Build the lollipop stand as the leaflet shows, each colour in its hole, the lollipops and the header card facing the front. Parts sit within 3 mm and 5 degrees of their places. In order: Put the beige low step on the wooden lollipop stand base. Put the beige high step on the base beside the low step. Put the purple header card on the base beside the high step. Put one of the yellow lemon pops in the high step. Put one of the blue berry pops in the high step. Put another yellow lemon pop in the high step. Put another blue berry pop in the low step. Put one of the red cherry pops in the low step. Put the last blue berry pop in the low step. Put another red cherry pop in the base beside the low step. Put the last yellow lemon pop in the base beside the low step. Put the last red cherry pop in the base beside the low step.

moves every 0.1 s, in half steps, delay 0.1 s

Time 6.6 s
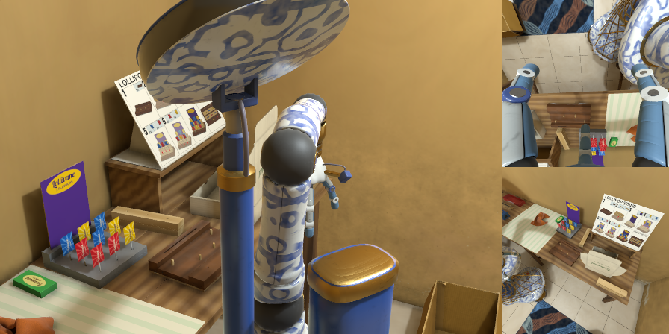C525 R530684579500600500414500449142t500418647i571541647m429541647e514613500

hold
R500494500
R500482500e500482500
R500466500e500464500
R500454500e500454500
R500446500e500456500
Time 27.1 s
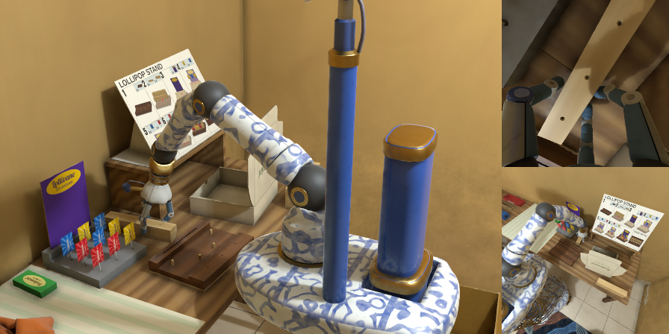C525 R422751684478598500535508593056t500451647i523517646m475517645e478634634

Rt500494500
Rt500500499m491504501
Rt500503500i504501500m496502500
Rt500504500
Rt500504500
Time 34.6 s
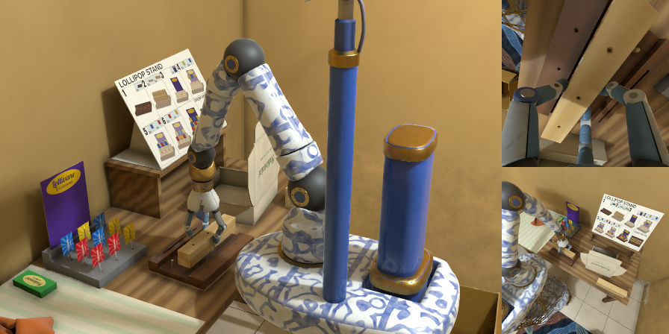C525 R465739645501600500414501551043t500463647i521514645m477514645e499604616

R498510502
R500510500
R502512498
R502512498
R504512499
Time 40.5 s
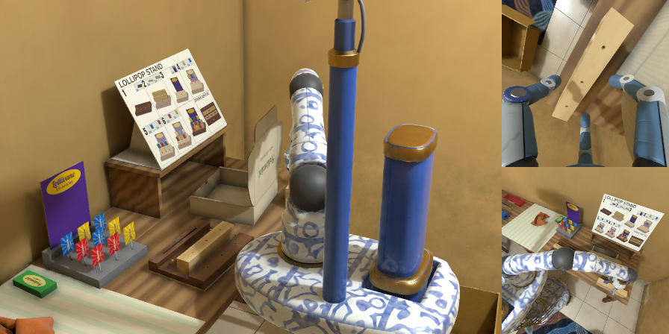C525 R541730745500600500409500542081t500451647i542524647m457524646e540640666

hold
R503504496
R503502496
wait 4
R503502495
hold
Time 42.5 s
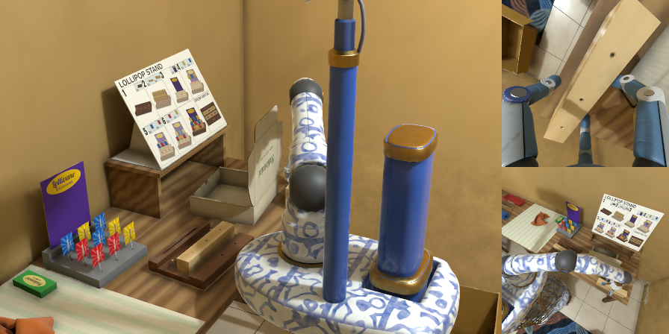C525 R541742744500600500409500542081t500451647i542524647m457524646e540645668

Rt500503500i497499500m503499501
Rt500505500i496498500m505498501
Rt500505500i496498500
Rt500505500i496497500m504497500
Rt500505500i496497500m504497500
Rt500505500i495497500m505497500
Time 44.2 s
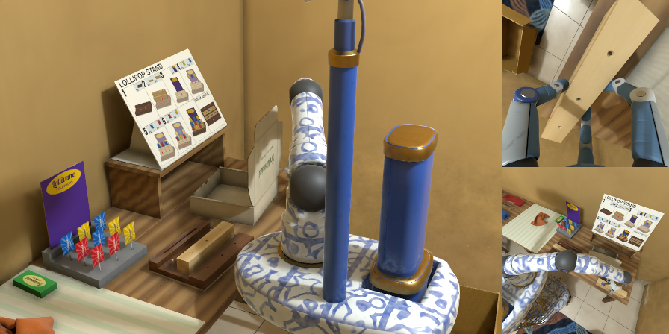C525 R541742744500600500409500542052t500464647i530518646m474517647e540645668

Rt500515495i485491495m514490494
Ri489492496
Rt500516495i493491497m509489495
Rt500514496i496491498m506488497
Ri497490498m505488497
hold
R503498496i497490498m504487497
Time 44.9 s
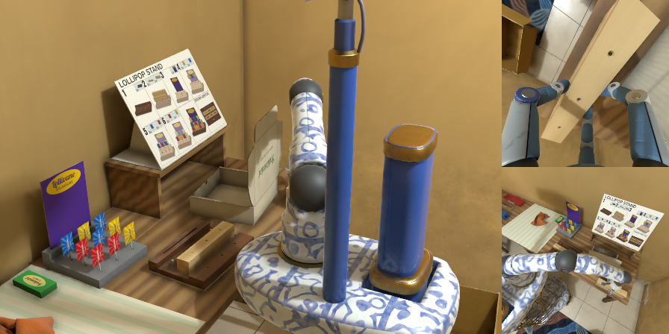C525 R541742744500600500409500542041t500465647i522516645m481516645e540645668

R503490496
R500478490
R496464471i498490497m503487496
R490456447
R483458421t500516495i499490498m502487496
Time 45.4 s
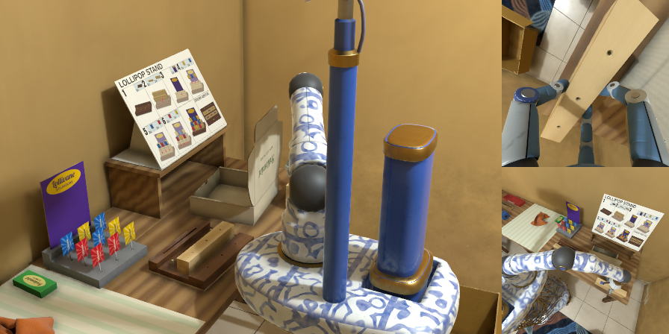C525 R540736738500600501409500542041t500464647i522514644m480514645e539635663

R477462403498502500500
R471468394e453430450
R469472392498502500500i500490498m501488497e454438448
R466478395498502500500
R466482395498502500500
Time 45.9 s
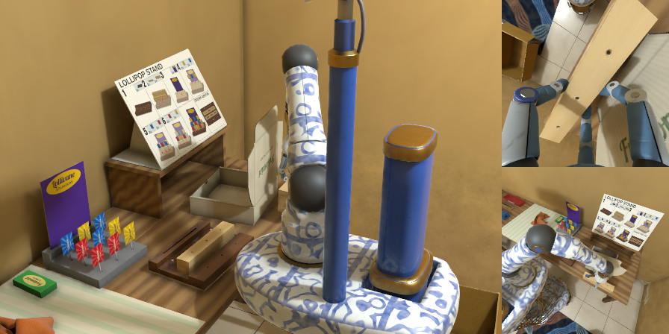C525 R532728712500600501410500543042t500463647i522514645m480513645e533613646

R462484394498502500500
R458484394
R456486397498504502500
R453490399
R449492400496504501500
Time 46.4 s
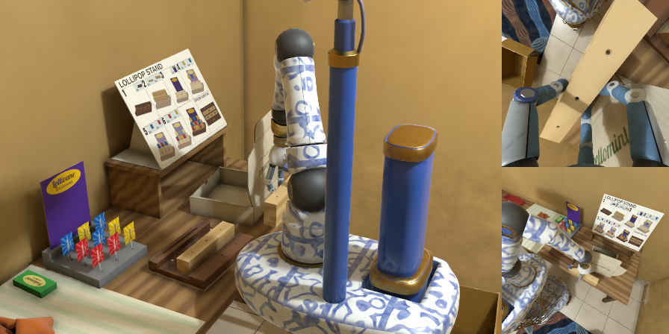C525 R519724684500600501411500545042t500463647i522514645m480513645e529600628

R446492403
R440494406498502500500
R434494411498502500500
R427494416
R422494423498502502500
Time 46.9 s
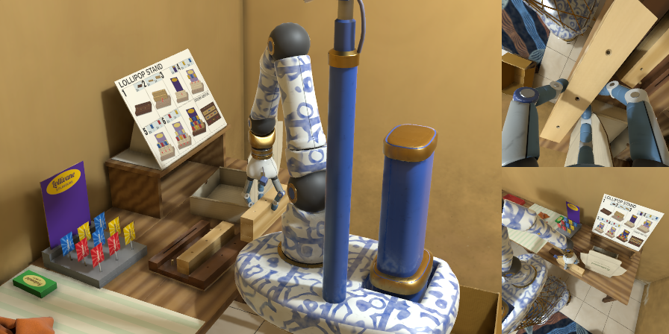C525 R502723660501600500412501547042t500463647i522514645m480513645e525594613

R414494433
R406492442498502502500
R399490457498504502500
R393488472
R393488492500502502500i501490499m501489498
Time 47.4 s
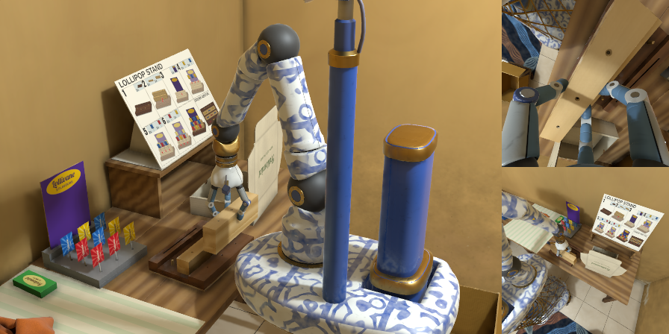C525 R476721647501600500413501549042t500463647i522514645m480513645e517594608

R397492505
R413506515
R435520517
R460532514
R482538509500502502500
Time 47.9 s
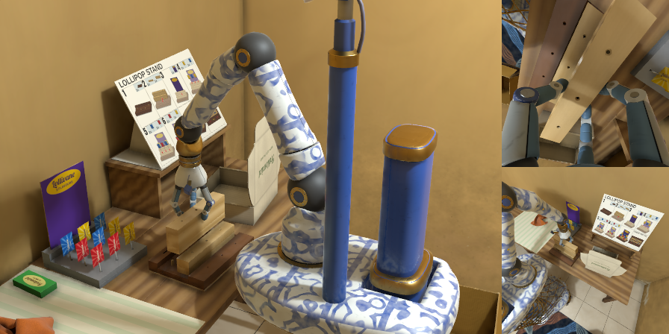C525 R456724650501600499413501550042t500463647i523514645m480513645e504601614

R495532505
R502522500
R504514499
R504508499
hold
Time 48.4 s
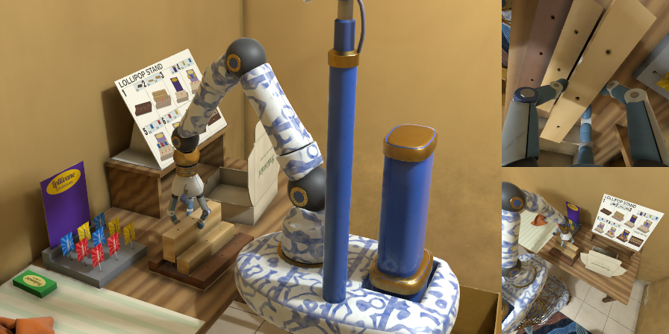C525 R455730651500600499414500551042t500463647i523514645m480513645e500604617

hold
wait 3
R504498501
hold
hold
hold
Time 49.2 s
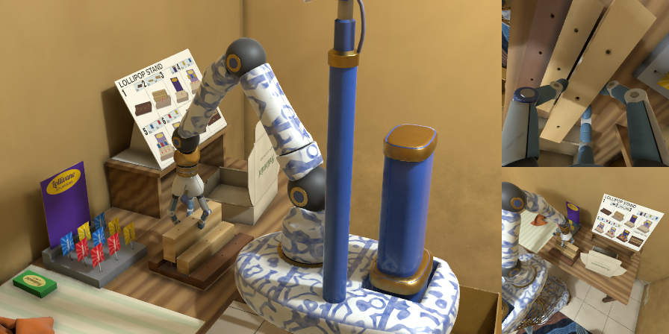C525 R455730651500600499414500551042t500463647i523514645m480513645e500604617

R502500498
R498502500500500498500
R498504502
R498508502
R500508502
R502508500
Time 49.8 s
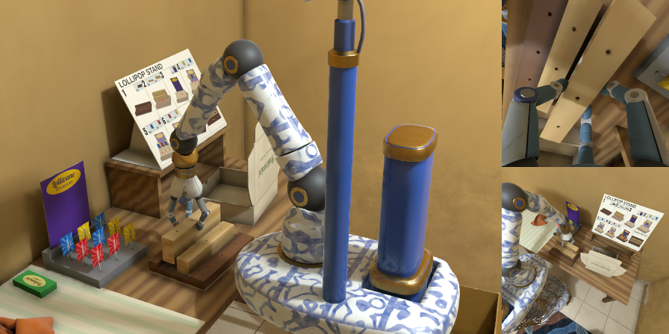C525 R454732652501600499414501551042t500463647i523514645m480513645e499605618

R502508498
R502510498
R502510498
R504512499
R504510499
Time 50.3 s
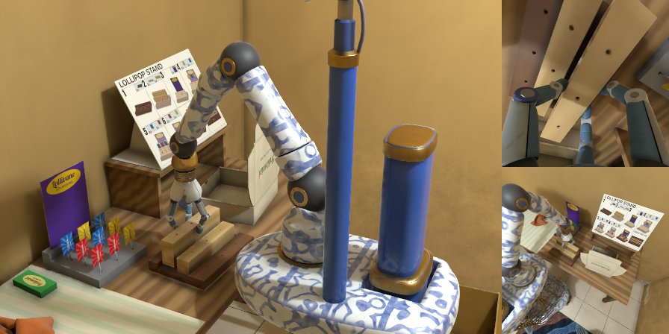C525 R454735652501600499414501551042t500463647i523514645m480513645e497606619

R504508499
R504506499
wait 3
Rt500509498i500496499m501496499
Rt500499500i499500500m500499500
Ri501500500m499500500
Rt500498500i502500500m498500500
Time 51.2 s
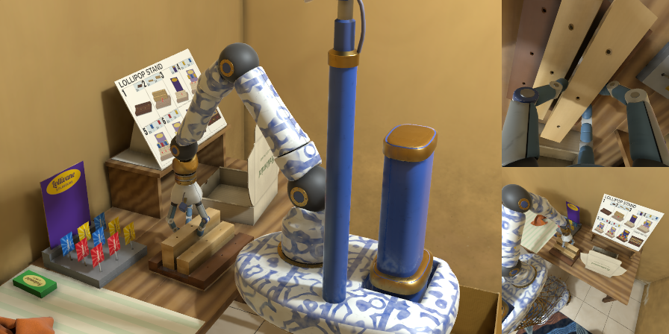C525 R454736652501600499414501551045t500461647i523515645m480515645e496607620

R502502498t500498500i503500500m497500500
R502502498t500498500i503501500m496501500
Rt500493500i512506501m485506501
Rt500488499i518509500m477511500
Rt500488500i517509501m481509501
Rt500494499i510505500
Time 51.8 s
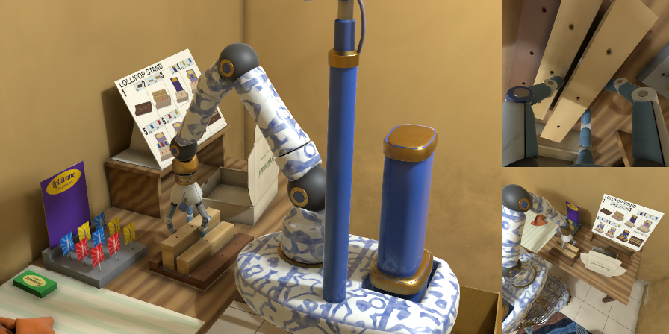C525 R454736652501600499414501551078t500450647i539523646m461523646e496607620

Rt500500499
Rt500502500
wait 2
R502490498
R502478498t500503500i497499501m502498500
R502460500t500508500i493496501m507496500
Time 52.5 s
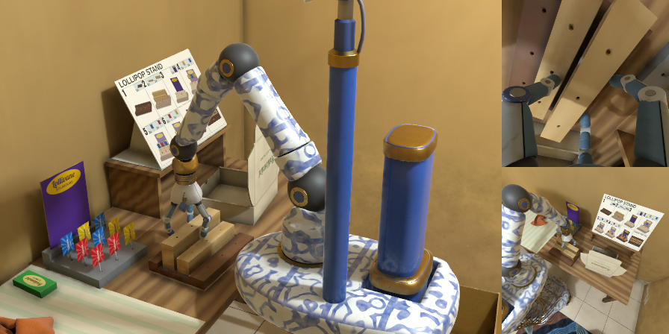C525 R454735652501600499414501551083t500450647i543525646m457525647e497606619

R499444504498502502500t500512500i490494500m510494500
R491430514495504503500t500512500i490494500m510494500
R480420527495506505500t500512500i489494500m511494500
R470420537493508505500t500513500i489494500m511494500
R466424546491508506500t500513500i489494500m511494500
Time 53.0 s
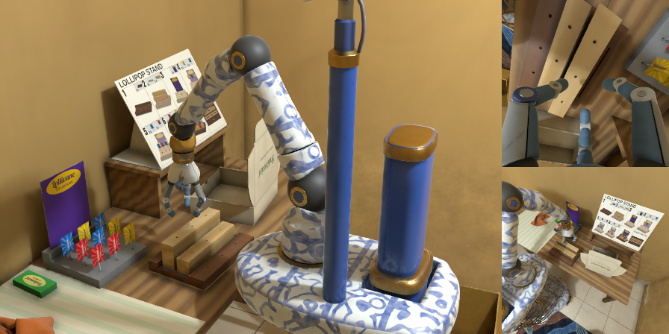C525 R450717656498600497416500554053t500466647i530517647m469518647e505601616

R461428551491510506500t500511500i490494500m511494500
R458430555490510508500t500507498i491494497m509495497
R458432555490510508500t500502500i498499500m502499500
R460434555490510508500t500503499i496498499m504498499
R461434553493510507500t500512496i487492494m513492494
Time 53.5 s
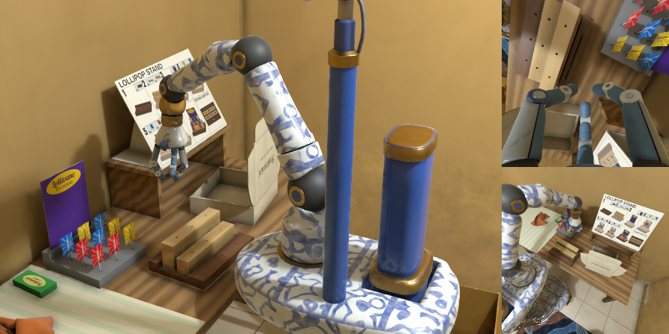C525 R439697670491599488421500561027t500478646i518511646m481511646e503605623

R464438548493508507500t500501500i500500501m500499500
R470446539495506505500t500497501m498501501
R477456532495506503500i507504503
R485468523497504504500m497502502
R491480514
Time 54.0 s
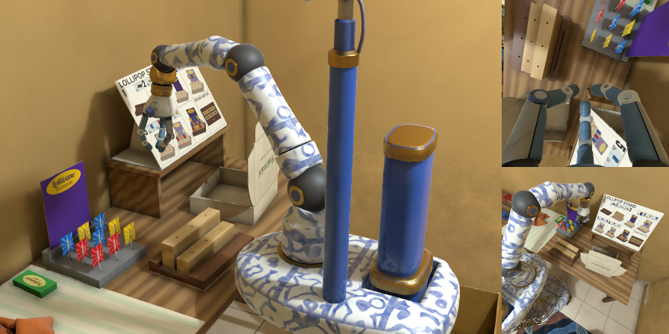C525 R430682681487598484425501566024t500479646i517510646m483510646e499612630

R496490507
R500502502
R502506500
R502506498
hold
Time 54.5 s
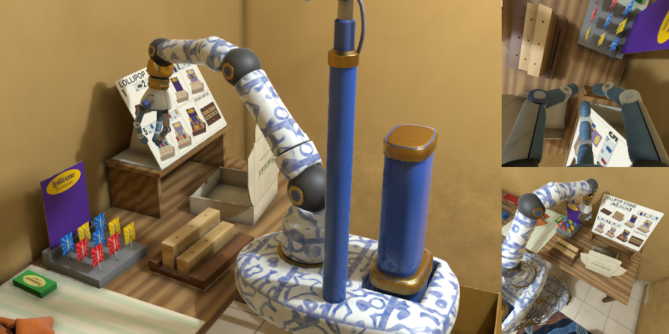C525 R428681683486598483425500566026t500479646i518510646m482510647e498613632

hold
hold
B502501501
B507504505
B515508511
R503504495 B523512517
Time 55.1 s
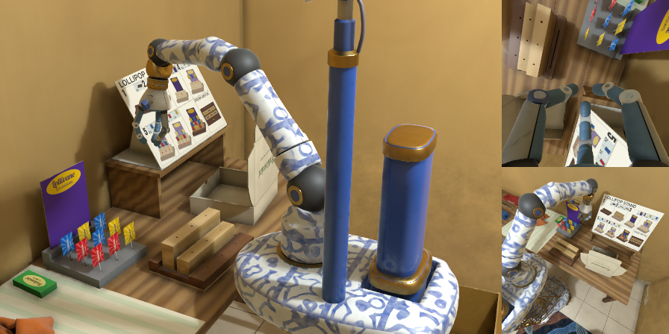C525 R425681682486598483424500565026t500479646i518510646m482510647e494613631

B529515522
R503502496 B533517525
B536519527
B537520527
B536520526
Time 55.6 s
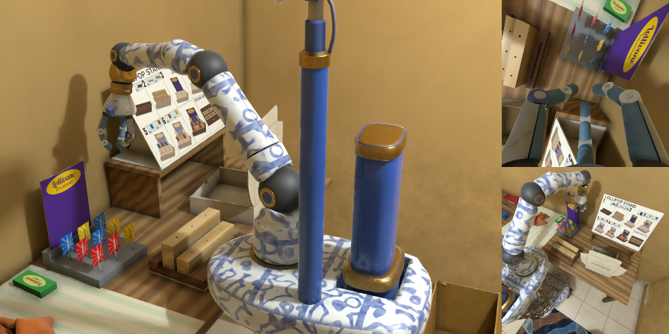C525 R398681670488598482419500559026t500479646i518510646m482510647e469613625

B533518524
B529515522
B523512517
B515508512
B506504506
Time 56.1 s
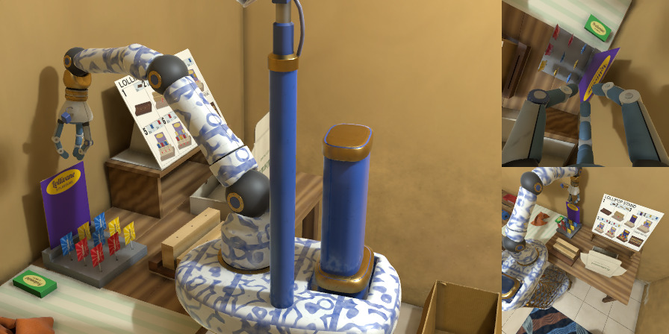C525 R376679656488598482415499552026t500479646i518510646m482510647e448616620

R482514507
R493504505
hold
hold
hold
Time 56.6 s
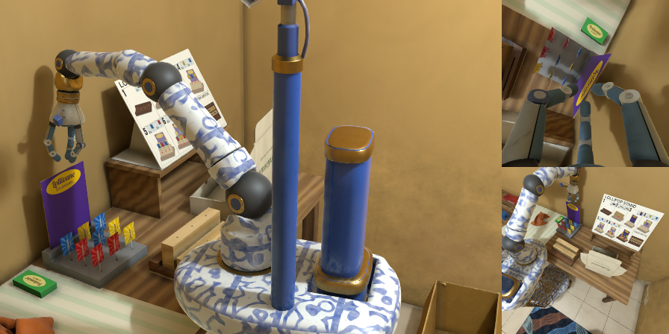C525 R373682656489598481414500551026t500479646i518510646m482510647e445619620

hold
hold
R493506503
R487514505
R482530509
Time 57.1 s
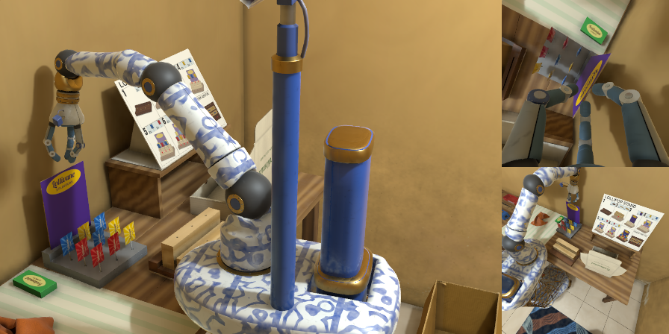C525 R372682656489598481414500551026t500479646i518510646m482510647e444620621

R482544509
R489552506500500502500
R496554501
R500544500
R500528500
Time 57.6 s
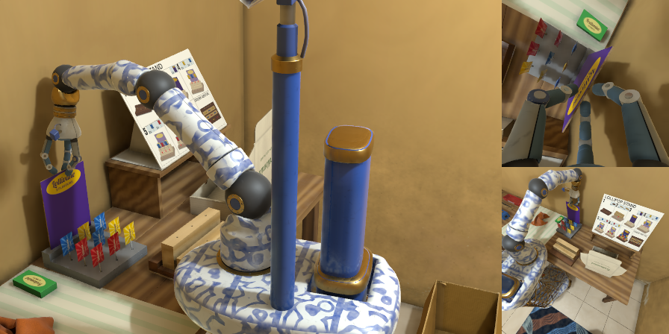C525 R369695658489597481414500551026t500479646i518510646m482510647e441625623

R500514500
hold
hold
Rt500502500i498499500m503499500
Rt500505500i496498500m504497500
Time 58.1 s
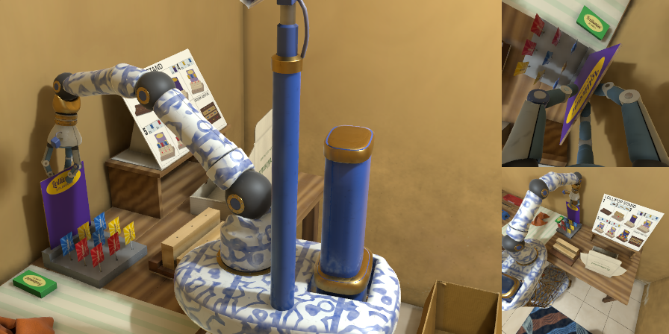C525 R368697658488597481414500551025t500479646i518510646m482510647e441625623

Rm505497500
Rt500505500i496498500m505497500
Rt500505500i496498500m505497500
Ri496498500m505497500
Rt500505500i496498500m505497500
